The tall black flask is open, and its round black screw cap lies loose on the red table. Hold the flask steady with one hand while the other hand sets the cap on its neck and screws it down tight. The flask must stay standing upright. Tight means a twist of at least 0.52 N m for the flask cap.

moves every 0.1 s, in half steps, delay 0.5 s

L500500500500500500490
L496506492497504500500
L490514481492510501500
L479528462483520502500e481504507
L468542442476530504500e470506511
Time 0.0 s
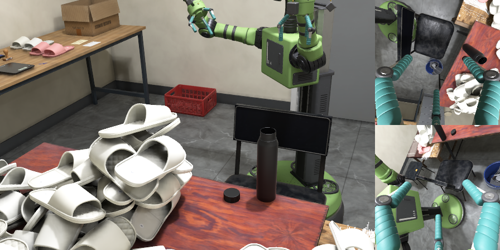C525 R515607716535557426407511465102e518625800 L586592589500600500532500405102e602567650

L459554424468540504500e461510512
L451564412462546505500e457512511
L448568405459548505500e462512508
L448568403458550507500e476510501
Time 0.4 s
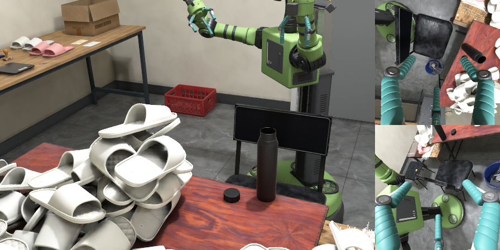C525 R515607716535557426407511465102e518625800 L585594588500600497529497404092e602567650

L448568403458550507500
L447568404458550507500
L447568404458550507500
L446568406458550507500e507512464
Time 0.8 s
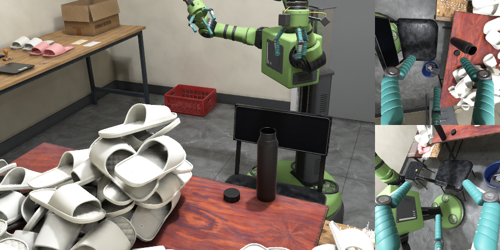C525 R515607716535557426407511465102e518625800 L578603575495598480507481402092e596568651

L449562414461546507500e510514459
L456554425464540506500e506516458
L468540442472530505500e507514464
L478528461480522502500
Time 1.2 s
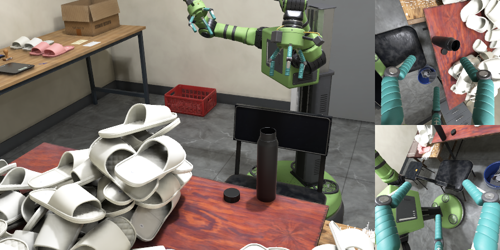C525 R515607716535557426407511465102e518625800 L570614559483591462481459411092e593570650

L487514479489512501500
L495508491494506501500
hold
L500500500
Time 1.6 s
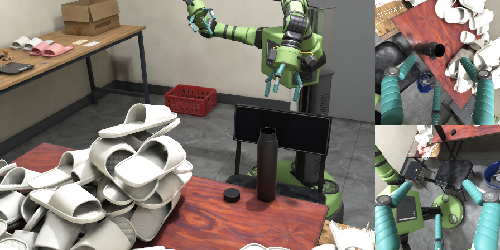C525 R515607716535557426407511465102e518625800 L562624545469581450462441429092e594572643

hold
hold
L495510493
L489524485
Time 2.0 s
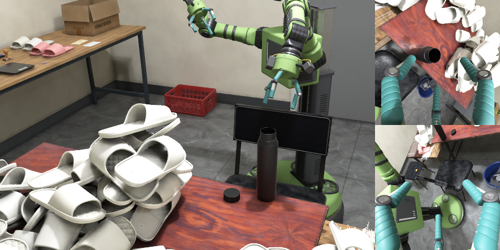C525 R515607716535557426407511465102e518625800 L560627541464577447457436436092e595574640

L480540473
L475552464
L470560457
L470564457
L471560460
L474554463
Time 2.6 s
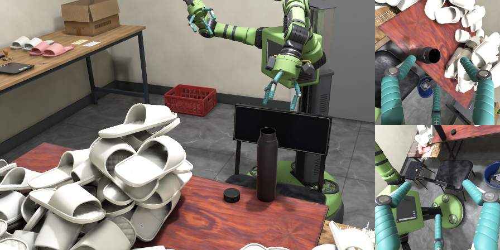C525 R515607716535557426407511465102e518625800 L559628541464577447457436437092e595575639

L479542472
L485532480
L492518488
L497508495
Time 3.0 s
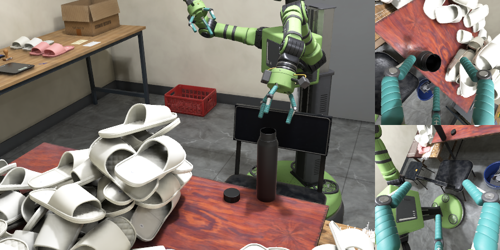C525 R515607716535557426407511465102e518625800 L554637534464577447457436436092e591581631

hold
L500500500500500500460
L500500500500500500460
L500500500500500500460
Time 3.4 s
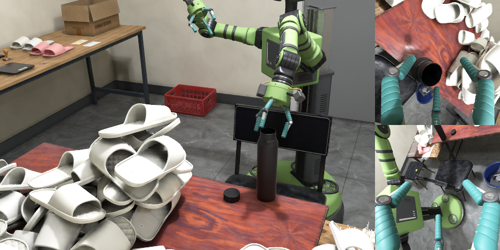C525 R515607716535557426407511465102e518625800 L551645529464577447457436436092e589587626

L500500500500500500463
hold
hold
hold
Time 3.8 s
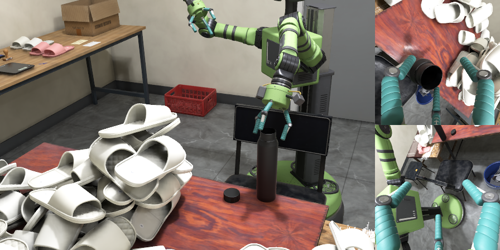C525 R515607716535557426407511465102e518625800 L550646528464577447457436436091e588588625

hold
hold
hold
hold
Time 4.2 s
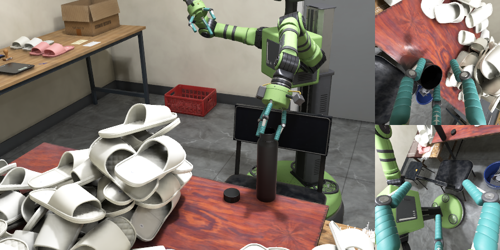C525 R515607716535557426407511465102e518625800 L550646529464577447457436437056e588588625

hold
hold
hold
hold
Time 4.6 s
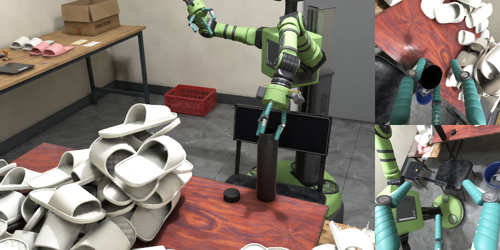C525 R515607716535557426407511465102e518625800 L550646529464577447457436437056e588588625

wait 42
R503504490 L500484500
R504510477497502500500 L500468500
R507520457493502499500 L500442500
R512530442490504500500 L496420505499502502500
R515540422486506499500 L492410525497512500500
R518548403483508499500 L485414547499522502500
R521554387480508499500 L477434569499534502500
R522556383480508499500 L471458585499542502500
R522556383480508499500 L468478595500546500500e519456547
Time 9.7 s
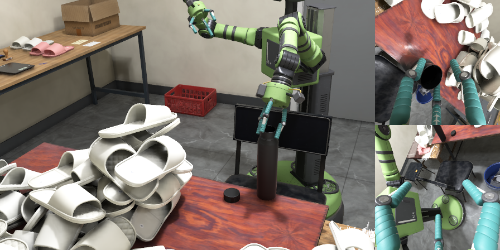C525 R515608712534556425407511466102e518626800 L550643528464577448457437436056e588588625

R522556383480510499500 L467488597500548500500e506466546
R522556383477510499500 L468494598500546500500e496472546
R520556382477510499500 L469494597500546500500e493478543
R523556381478508498500 L469496597500546500500e488482542
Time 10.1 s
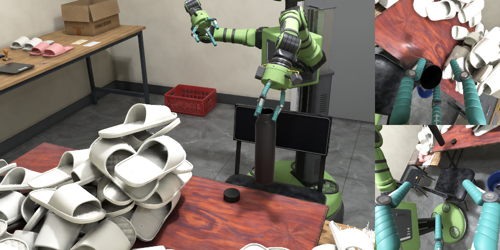C525 R518616697532549419406508468102e516632795 L548630534459577451451436441056e591583629

R523556381480508499500 L469494597501548498500e482488540
R521556380480510499500 L469496597500548500500e475492539
R520556382480510499500 L469496597500548500500e472496540
R520556382480510499500 L472496596500548500500e468500539
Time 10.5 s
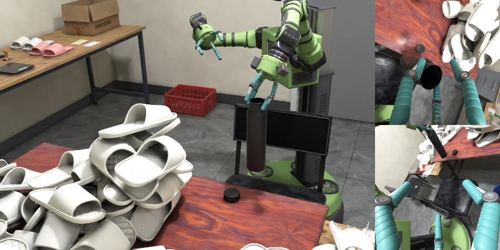C525 R521625677528540413404506472102e514639786 L542628549447576463437436456056e593576637

R520556382480510499500 L472494596500548500500e472502537
R520558382480510499500 L472496594501546498500e471504535
R520558382479510501500 L473496589500544500500e477502531
R520558382479510501500 L476496579500538500500
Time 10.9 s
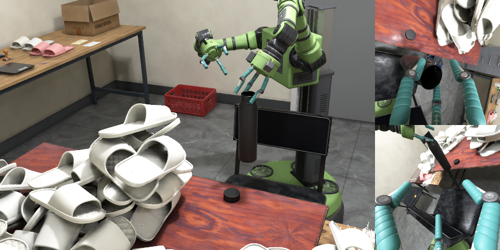C525 R525634657524529407403504476102e513646774 L537628565439577478428436474056e591574644

R519556383480510499500 L483496564500532500500
R518552393483510499500 L489496548500522500500
R515546406484508500500 L494496532500516500500e492502509
R511536431489508501500 L498496519
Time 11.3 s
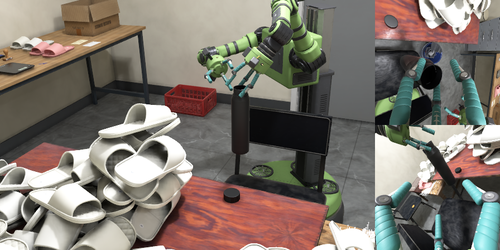C525 R528643637520518404402502480102e516654759 L532628581436576495424435495056e586574651

R504524451492506501500
R501516470
R501512480497502500500
R500506487 L502496501
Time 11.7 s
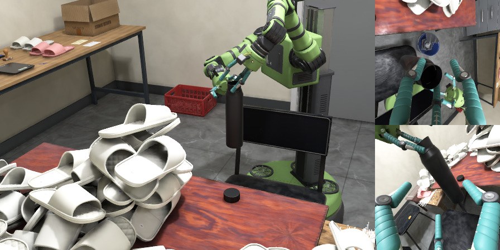C525 R532652618515506401401501485102e524661743 L528628592436577508424436510056e584573654

hold
hold
hold
hold
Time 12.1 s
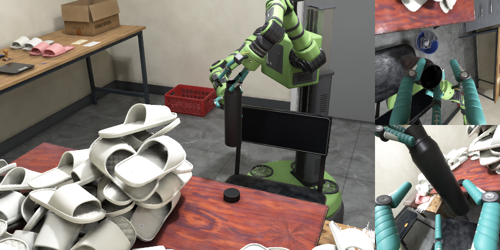C525 R534657608512501401401500488102e530664735 L528628594436576510425435513056e583574655

hold
hold
hold
hold
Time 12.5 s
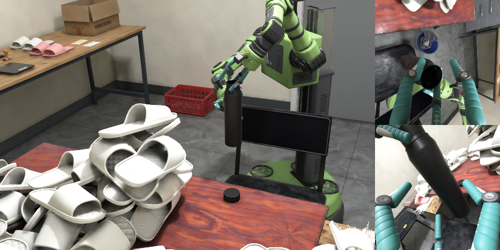C525 R534658607512500401401500488102e532665733 L528628594436576510425436513056e583574655

hold
L500496516
L499496533
L498496553
